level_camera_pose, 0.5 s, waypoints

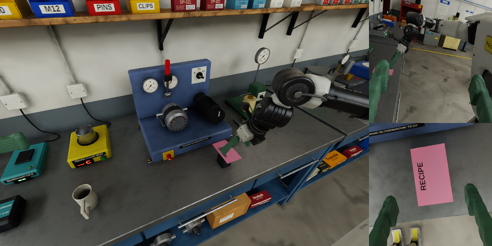R 210 500 474, -17 93 34, 91 1 41, 104. L -271 200 140, 97 8 24, 25 -8 -97, 124. Camera 590, 0 62 78, 100 0 0
R552625368483593534591501541104 L432550285597508524525492403124

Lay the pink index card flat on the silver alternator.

R554625368486593533592500540104 L432550285597509524525492403124
